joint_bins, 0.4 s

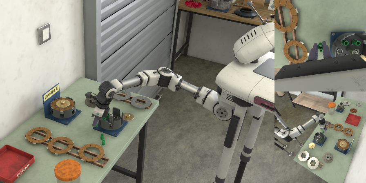R joints -9 101 -86 74 -94 87 55, 712 468 93, 24 13 -96, 48 -88 0, 16. Torso joints 595. Base. Camera -325 1412 1202, 53 -65 -55, -75 -66 6

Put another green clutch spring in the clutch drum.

171 141 142 180 141 141 162 21 128 128 128 128
